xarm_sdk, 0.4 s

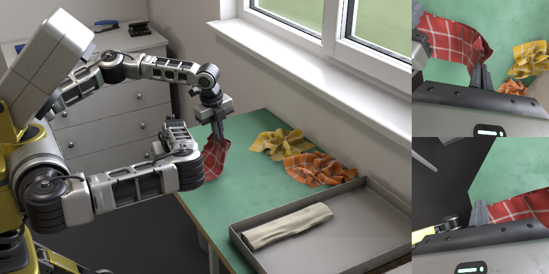R 442 161 32, 5 55 -83, 99 -10 0, 0. L 592 92 119, 14 1 -99, 99 4 14, 3. Base. Camera 20 -1078 875, 35 79 -50, 90 -44 -5
right.set_servo_cartesian([442.4, 161.4, 32.3, -179.9, -33.4, 84.1])
right.set_gripper_position(0)
left.set_servo_cartesian([592.0, 91.6, 118.8, 171.8, -0.1, 92.3])
left.set_gripper_position(21)
base.move(0.0, 0.0, 0.0)

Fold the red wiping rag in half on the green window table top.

right.set_servo_cartesian([443.2, 163.2, 31.1, -179.9, -32.9, 84.1])
right.set_gripper_position(2)
left.set_servo_cartesian([592.0, 91.5, 118.8, 171.8, -0.1, 92.3])
left.set_gripper_position(0)
base.move(0.2, 0.0, 0.0)
